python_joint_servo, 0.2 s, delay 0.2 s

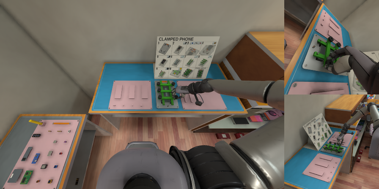R joints 143 56 2 111 -16 -26 -84, 426 -228 55, 0 0 -100, 46 89 0, 15, tips 12 26 104, 20 51 104, 4 57 105, -8 36 47. Torso joints 830. Base. Head 0 59. Camera 117 -1 603, 52 0 -86, 0 -100 0
arm.servo_j([2.498, 0.977, 0.043, 1.932, -0.283, -0.455, -1.469])
arm.gripper.move(0.015)
arm.move_thumb(0.012, 0.026, 0.104)
arm.move_index(0.020, 0.051, 0.104)
arm.move_middle(0.004, 0.057, 0.105)
arm.move_ring(-0.008, 0.036, 0.047)
torso.move(0.830)
base.move(0.000, 0.000, 0.000)
head.move(0.002, 1.029)

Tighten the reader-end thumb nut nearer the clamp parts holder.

arm.servo_j([2.415, 0.985, 0.145, 1.844, -0.320, -0.613, -1.588])
arm.gripper.move(0.016)
arm.move_thumb(0.013, 0.024, 0.104)
arm.move_index(0.020, 0.052, 0.104)
arm.move_middle(0.004, 0.058, 0.106)
